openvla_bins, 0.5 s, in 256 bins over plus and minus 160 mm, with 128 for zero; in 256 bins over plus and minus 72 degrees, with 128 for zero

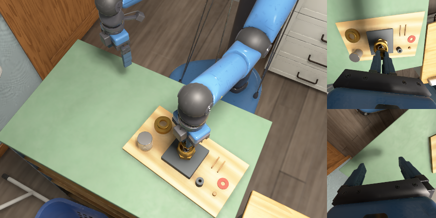R -151 -191 1055, 0 48 88, 59 71 -39, 94. L 70 87 869, 0 48 88, 59 71 -39, 11. Camera 957, 0 -48 -88

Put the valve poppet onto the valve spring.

128 128 128 128 128 128 255 127 127 129 128 128 128 19
